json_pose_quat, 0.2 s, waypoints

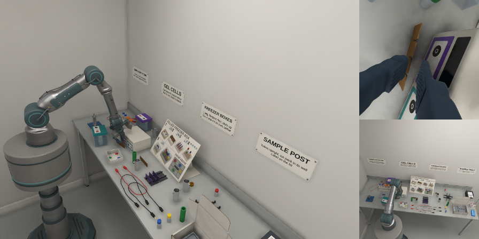R 575 49 910, 27 32 -91, 92 19 33, 18. Base. Camera -14 -1431 1920, 55 70 -45, 81 -58 8
{"arm": {"position": [0.575, 0.049, 0.910], "rotation": [0.007, 0.602, 0.770, 0.212], "gripper": 0.018}, "base": [0.000, 0.000, 0.000]}

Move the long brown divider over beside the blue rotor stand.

{"arm": {"position": [0.574, 0.051, 0.891], "rotation": [0.007, 0.601, 0.770, 0.213]}}
